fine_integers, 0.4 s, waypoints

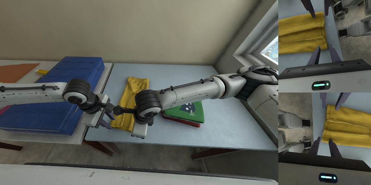R 308 22 848, 8 13 -99, 99 -13 6, 38. L 328 160 849, 3 -14 -99, -99 13 -5, 38. Base. Head 3 50. Camera 147 4 1316, 64 3 -76, 5 -100 0
30782,2198,84807,-23168,-20427,-2202,3793,32807,15966,84860,20127,-23111,1991,3791,0,0,0,526,8709

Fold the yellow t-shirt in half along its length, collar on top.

30710,2316,81944,-23174,-20420,-2217,3793,32773,15901,81969,20135,-23108,2002,3791,0,-2,-2,533,8687
